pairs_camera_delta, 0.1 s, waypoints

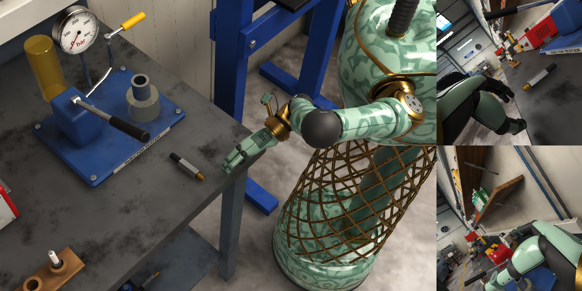R 7 -420 1088, -26 83 -49, -96 -26 5, 81, tips 13 -10 103, 18 89 104, 3 90 105. L 38 44 1169, -44 63 65, 62 -31 72, 42, tips 13 -12 104, 20 -67 105, 5 -67 105. Camera 1011, 2 -58 -82

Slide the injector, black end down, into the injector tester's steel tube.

R: position x=-1 y=+0 z=+0 rotation rx=+0.0 ry=+0.0 rz=+0.0 | L: position x=-30 y=-12 z=-17 rotation rx=+3.9 ry=-2.0 rz=+2.1 grip=+1 thumb thumb_x=+0 thumb_y=+0 thumb_z=+0 index index_x=+0 index_y=+0 index_z=+0 middle middle_x=+0 middle_y=+0 middle_z=+0
